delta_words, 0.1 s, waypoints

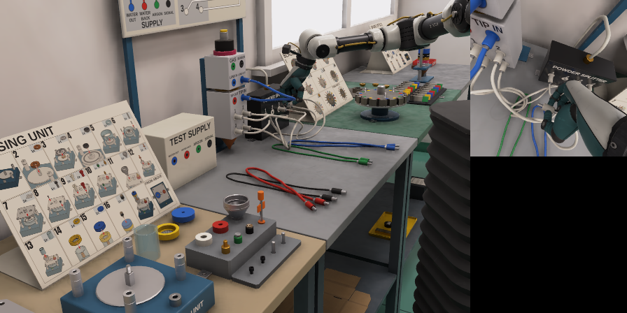R 177 420 1624, 7 92 -38, -62 34 71, 1, tips 18 35 105, 19 58 107, 6 45 63, -10 43 56, -22 41 51. Base. Camera 548, -1 34 94, 100 4 0

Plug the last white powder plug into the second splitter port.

R right 3 down 6 away 14 tipaway 4 cw 28 tipleft 2 close 1t503521487i505478484m500500500r500499500l501499501 B500500500
